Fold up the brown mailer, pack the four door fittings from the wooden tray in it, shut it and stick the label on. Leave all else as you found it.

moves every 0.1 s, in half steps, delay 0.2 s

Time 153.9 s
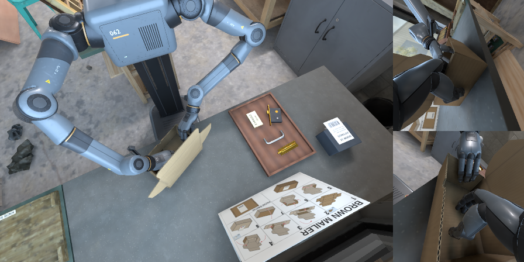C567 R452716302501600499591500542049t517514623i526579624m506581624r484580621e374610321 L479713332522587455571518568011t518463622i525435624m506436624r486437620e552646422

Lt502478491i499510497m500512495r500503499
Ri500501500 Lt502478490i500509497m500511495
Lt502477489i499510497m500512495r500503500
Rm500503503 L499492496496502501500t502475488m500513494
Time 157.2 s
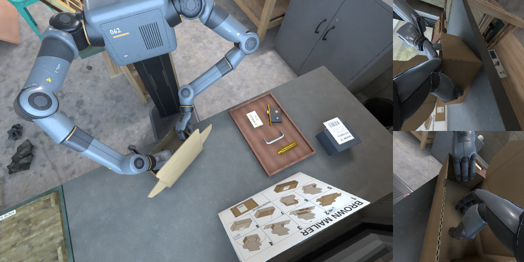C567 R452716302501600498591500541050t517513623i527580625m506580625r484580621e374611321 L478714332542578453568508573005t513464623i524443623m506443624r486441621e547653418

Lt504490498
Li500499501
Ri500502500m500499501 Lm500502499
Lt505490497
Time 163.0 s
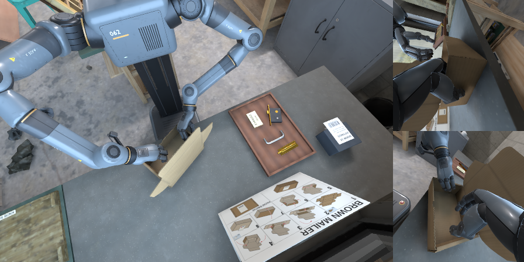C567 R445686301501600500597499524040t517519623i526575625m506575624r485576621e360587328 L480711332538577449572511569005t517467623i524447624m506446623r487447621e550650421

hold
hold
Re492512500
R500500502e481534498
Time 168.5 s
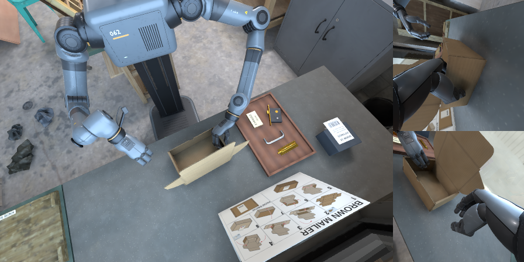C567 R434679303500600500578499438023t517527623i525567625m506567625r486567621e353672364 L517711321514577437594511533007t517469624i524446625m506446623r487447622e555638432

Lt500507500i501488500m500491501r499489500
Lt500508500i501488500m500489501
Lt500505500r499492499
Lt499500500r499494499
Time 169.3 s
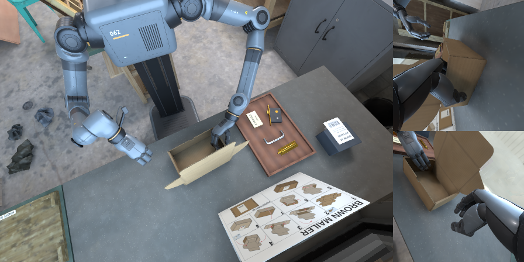C567 R434679303500600500578499438023t517527623i525567625m506567625r486567621e353672364 L517711321513577437594511533028t517476624i525432625m506432624r486432621e555639433

L483428506492486490500t500504500i500496500m500496500r500496500
R498500500 L485424507487490488500t500504500i500496500m500495500r500496500
L491436508488488492500t500504500
L499456506490482502500t500509500i501492500m500492500r499492500
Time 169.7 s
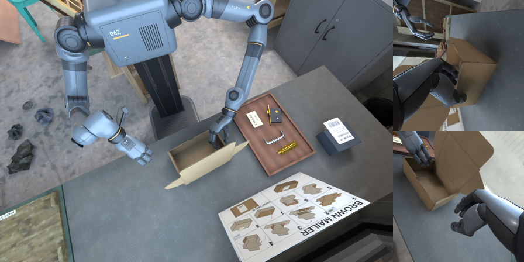C567 R435679303500600500578499438023t517527623i525567625m506567625r486567621e353672364 L515701321521574436592508539034t517478623i526428625m506428624r485428621e558630433

L508474510493474514500t500511500i501489500m500489500r499489500
L525484519496464528500i501491500m500491500
L541490528498456537500e483526565
L557494537496450540500
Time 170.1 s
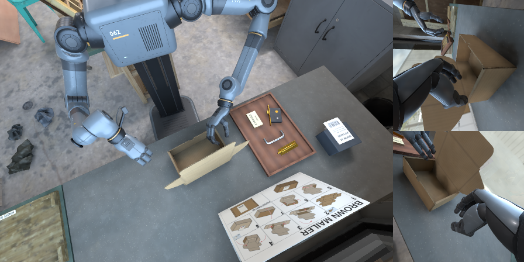C567 R434679303500600500578499438023t517527623i525567625m506567625r486567621e353672365 L515691323529569434585512551050t517486624i527420625m506420624r484420621e559624438

L568494539497450542500
L574496542498450541500
L571500538498452537500t500504500i500496500m500496500r500496500
L564502533494454532500t500510500i501490500m500490500r499491500
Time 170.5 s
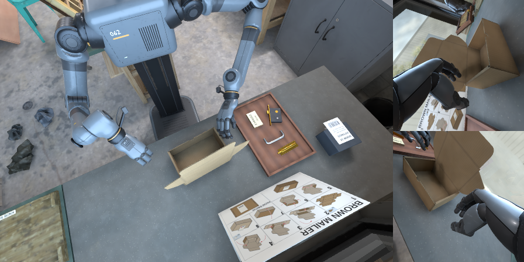C567 R434679303500600500578499438023t517527623i525567625m506567625r486567621e353672364 L526689331529577443555535576060t517491624i527416625m506415624r484415621e554630454

L559502528494456528500t500515500i501485500m500485500r499486500
L556502525493458524500t500513500i501488500r499488500
L554502523492460522500m500493500e473520528
L554502523492462522500
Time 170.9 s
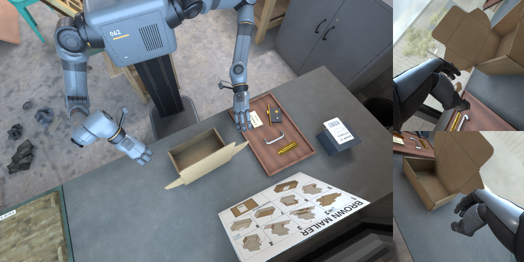C567 R434679303500600500578499438023t517527623i525567625m506567625r486567621e353672364 L540689339526583451515547587078t516500624i528406625m506406625r483406621e546636467

L554502521494464522500
L552502522494464520500
L551500520494464520500
L551502520494464522500
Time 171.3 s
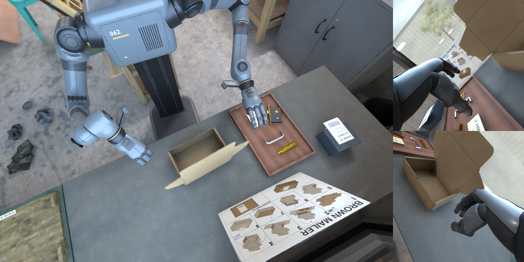C567 R434679303500600500578499438023t517527623i525567625m506567625r486567621e353672365 L552689344525585454481551584092t516508623i528399625m506399625r483399621e540640472

L551502520494462522500e491510504
L550504522492460522500e492512502
L549502520496460521500e499508496
L547502519505458523500e513500485
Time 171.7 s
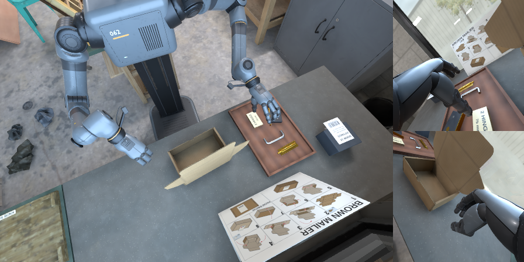C567 R434679303500600500578499438023t517527623i525567625m506567625r486567621e353671365 L564690348524587457450549572092t516508623i528399625m506399625r483399621e537643474

L545506517511456524500e527490472
L545512517519454523500
L544516515523452524500
L544520515526452525500
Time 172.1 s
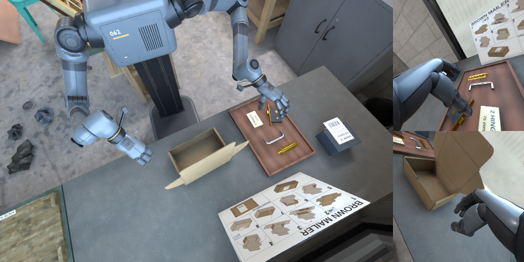C567 R434679303500600499578499438023t517527623i525567625m506567625r486567621e353672365 L575691353520592466422536551092t516508623i528399625m506399625r483399621e540643471

L542526516526452527500
L542530514526450527500
L531524510521458522500e519514435
L513510503511478512500e511504465
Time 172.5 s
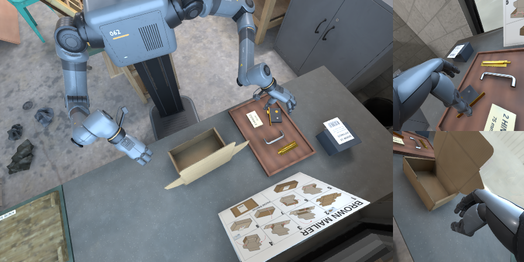C567 R434679303500600499578499438023t517527623i525567625m506567625r486567621e353672365 L584696358509599489403511522092t516508623i528399625m506399625r483399621e546645459

hold
hold
L500498502
L502502500502514498500t501504499i501495499m500495500r500495500
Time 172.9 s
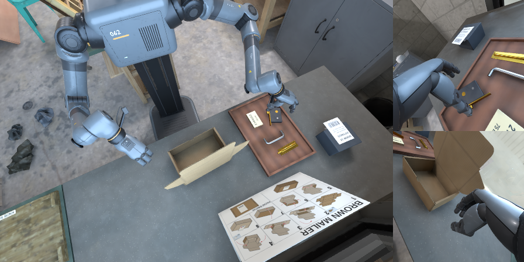C567 R434679303500600500578499438023t517527623i525567625m506567625r486567621e353672365 L588699359499600500400499503092t516508623i528399625m506399625r483399621e548647451

L502506500502540500500t501505498i501494498m500494500
L500508500500560500500r500495500
L498508502498568500500t500503499
L500508502498568500500m500499500e502452540
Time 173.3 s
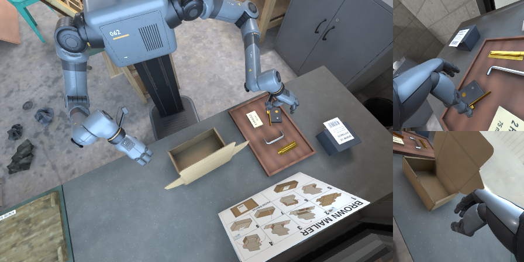C567 R434679303500600500578499438023t517527623i525567625m506567625r486567621e353672365 L588700359500600501401500517096t517510623i529396624m506395625r482395621e548645453

L500508500498568500500e508448527
L500508498500568500500e510444520
L500510500500568500500e516436507
L500508500498566500500e522424489
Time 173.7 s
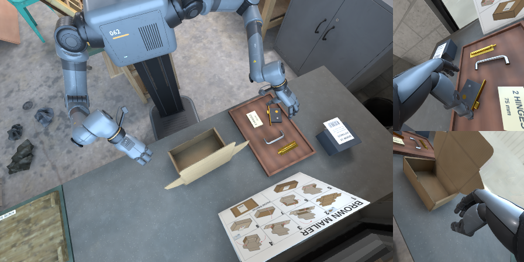C567 R434679303500600499578499438023t517527623i525567625m506567625r486567621e353671365 L588702360500600500423500564096t517513622i529394623m506393625r482393621e549635462

L498508500498562500500e526416470
L500508500500558500500e527412455
L504506499500552500500e520448461
L504506499500546500500e506502482
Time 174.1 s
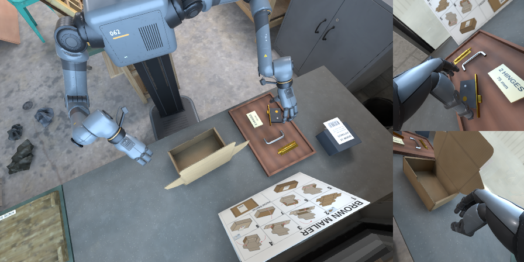C567 R434679303500600499578499438023t517527623i525567625m506567625r486567621e353671365 L588704360500600500463500593096t517513622i529394623m506393625r482393621e553619460

L498504500500540500500
L496502501498524502500
hold
hold
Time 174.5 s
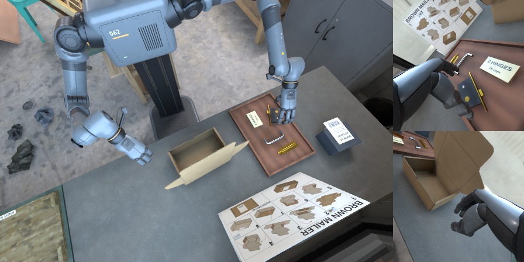C567 R434679303500600500578499438023t517527623i525567625m506567625r486567621e353671365 L588706359501600500498500600096t517513622i529394623m506393625r482393621e556616454

L498500500
L498504502t500499500i500503501r500502500
L499516506t500495502i500505502m500501500
L498526509500502500500t500498501i500502501m500502500r500502500
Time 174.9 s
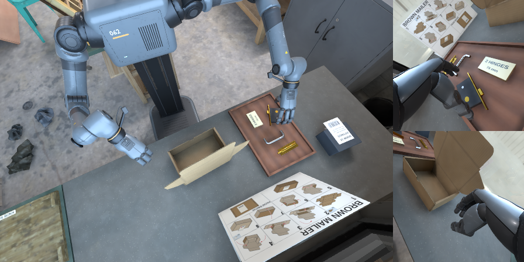C567 R434679303500600500578499438023t517527623i525567625m506567625r486567621e353671365 L588706359500600500501500600096t517513622i529394623m506393625r482393621e555617455

L497530505
L500530500
L500530500
L500526500
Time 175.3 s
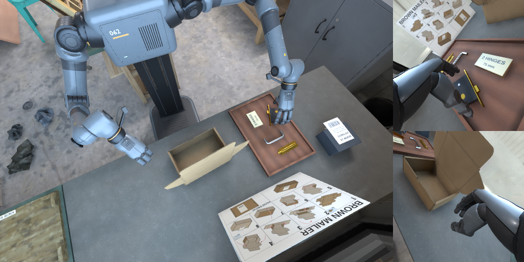C567 R434679303500600500578499438023t517527623i525567625m506567625r486567621e353671365 L588710361500600500502500600096t517511623i529396624m506395625r482395621e555621455

hold
L500502500
Lt500497501i500501500m500501500r500501500
Lt500494501i500505501m500505500r500505500
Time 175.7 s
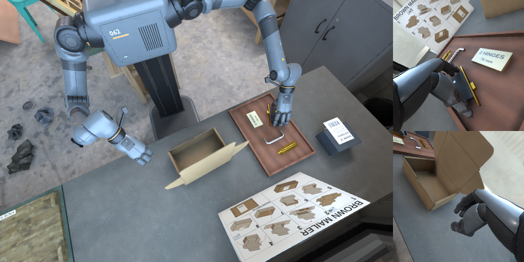C567 R434679303500600500578499438023t517527623i525567625m506567625r486567621e353671365 L588716361500600500502500600096t517511623i529396624m506395625r482396621e554626454

hold
Lt500495500i500502499m500505500r500505500
Lt500495500i501495499m500505500r500505500
Lm500505500r500505500
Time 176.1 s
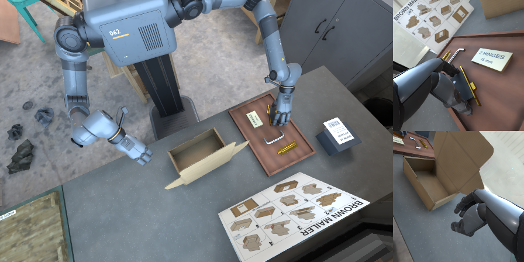C567 R434679303500600500578499438023t517527623i525567625m506567625r486567621e353671365 L588716361500600500502500600089t517506624i528403626m506399625r483399621e555625454

Lt499495500m500505500r500505500
Lt499495500m500505500r500505500
Lt500498500m500505500r500505500
L500500500t500498500i500499500m500501500r500501500
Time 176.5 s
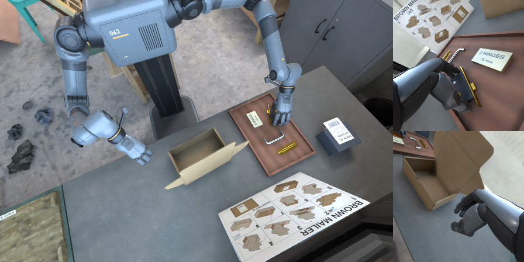C567 R434679303500600500578499438023t517527623i525567625m506567625r486567621e353671365 L588716361500600500502500600083t517501624i529399625m506404625r483405621e555625454

Lt501482501i500508502m500504500r500502500
Lt501465498i499517503m500508500
Lt502457495i498522503m500512499r500505501
Lt501461494i499518502m500514499r501508501
Lt502461494i499518502m500515499
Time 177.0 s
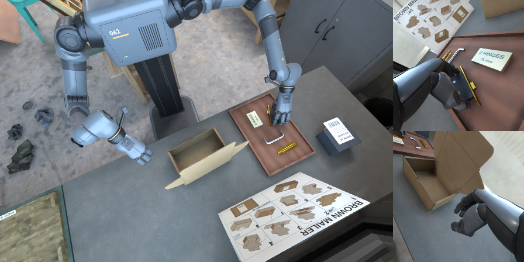C567 R434679303500600500578499438023t517527623i525567625m506567625r486567621e353671365 L588716361500600500502500600076t517496624i528404627m506405625r483406621e554626454

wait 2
L503492495
L504480489500502500500
L504450489
L499422494
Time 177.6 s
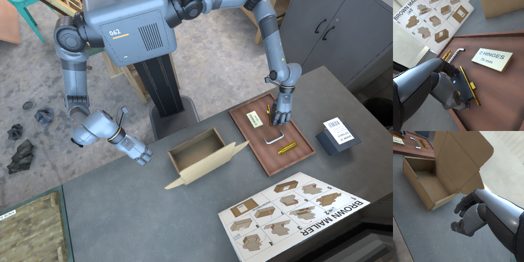C567 R434679303500600500578499438023t517527623i525567625m506567625r486567621e353671365 L588715360500600500502500600075t517496624i528405627m506405625r483406621e555625454

L487418495500496498500
L469430490500492500500
L443442479500488500500
L414454469500488500500e496424489
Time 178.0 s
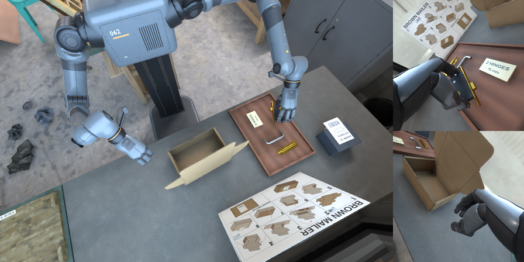C567 R435679303500600500578500438023t517527623i525567625m506567625r486567621e353671365 L588702359500600500502500600075t517496624i528405627m506405625r483406621e555615455

L390466462500488500500e495470497
L385470459500486500500e499510506
L396476461498488500500e504526501
L404484461498488502500e509530486
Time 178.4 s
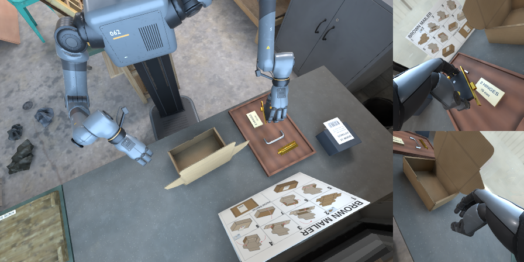C567 R434679303500600500578500438023t517527623i525567625m506567625r486567621e353672365 L570692352501600501493500600075t517496624i528405627m506405625r483406621e555601454

L406490463498488502500e510546479
L406490463498490500500e512568479
L404492461500490500500
L403492459498490502500
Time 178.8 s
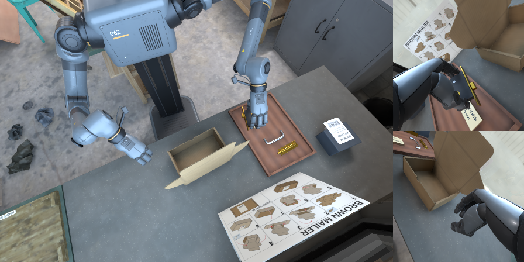C567 R434679303500600500578499438023t517527623i525567625m506567625r486567621e353672364 L547688344500600500484500599075t517496624i528405627m506405625r483406621e556608452

L405494457498492502500
L405496455500492500500
L402496451500494500500
L399498448500496500500
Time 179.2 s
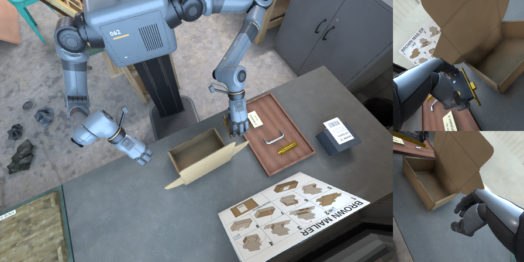C567 R434679303500600499578499438023t517527623i525567625m506567625r486567621e353672364 L526687336500600500476500597075t517496624i528405627m506405625r483406621e557630442

L399500446500496500500
L400500443498496502500
L403502445498496502500
L410504450500496500500
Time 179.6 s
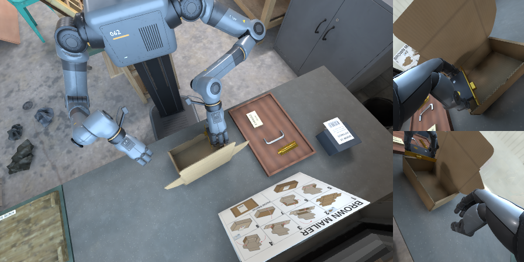C567 R434679303500600500578500438023t517527623i525567625m506567625r486567621e353672364 L504687324500600500472500596075t517496624i528405627m506405625r483406621e550649421

L423506455500496500500e449520421
L436512456498496500500e456512436
L456540454
L474570452
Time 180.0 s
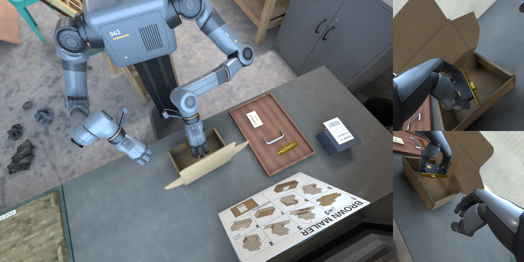C567 R434679303500600500578499438023t517527623i525567625m506567625r486567621e353672365 L485688312500600500468500595075t517496624i528405627m506405625r483406621e538657401

L489592470
L498600488
L502582500t504461494i499517501e490516512
L503554503
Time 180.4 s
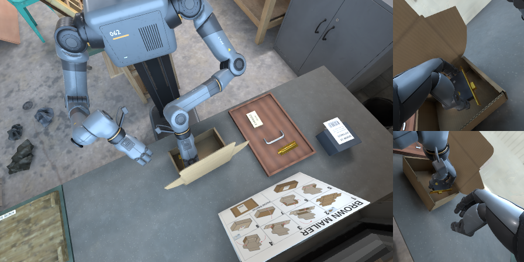C567 R434679303500600500578499438023t517527623i525567625m506567625r486567621e353672365 L477702303500600500467500595075t517496624i528405627m506405625r483406621e530661394

L505532503
L500520502
L500508502
hold
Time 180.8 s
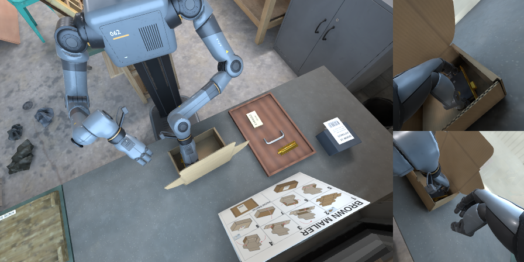C567 R434679303500600500578499438023t517527623i525567625m506567625r486567621e353672364 L478716303500600500468500595074t518496624i528405626m506405625r483406621e528664396

hold
hold
L500502500t500480499i500508501m500508500r500504500
Lt499500500i500501500m500501500r500500501
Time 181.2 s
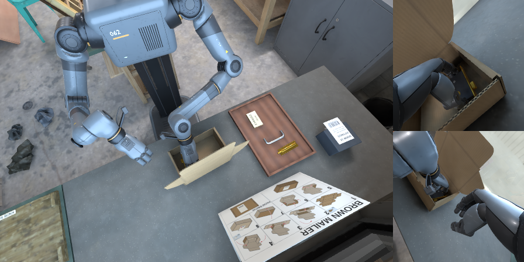C567 R434679303500600500578499438023t517527623i525567625m506567625r486567621e353672364 L478717303500600500468500595074t518496624i528405626m506405625r483406621e528664397

L500500500500500500500t500501500i500499500m500499500r500499500
Lt500501500i500498500m500498500r500498500
Lt500501500i500498500m500497500r500498500
Lt500501500i500498500m500497500r500497500
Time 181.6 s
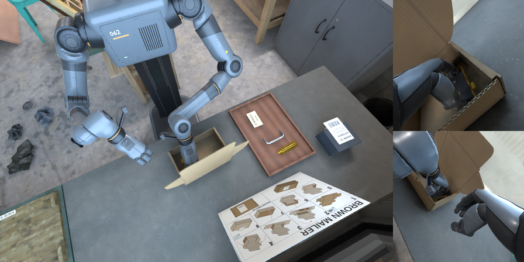C567 R434679303500600500578499438023t517527623i525567625m506567625r486567621e353672364 L478717303500600500468500595079t518499624i528403626m506404624r483405621e528664396

Lt500511499i501495498m500493500r499493500
Lt500510499i501494498m500495500
Li501494498
hold
Lt499500500
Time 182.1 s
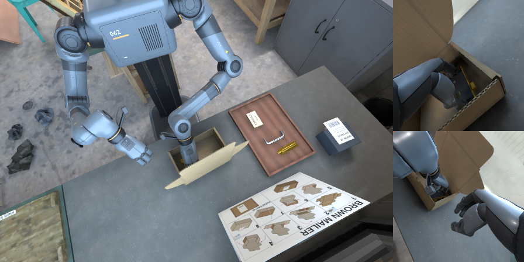C567 R434679303500600500578499438023t517527623i525567625m506567625r486567621e353672364 L478717303500600500468500595092t517507623i528401626m506398625r483399621e528664396

hold
Li500499500
Li500501500
hold
Lt500495500i500505500m500505500r500504500
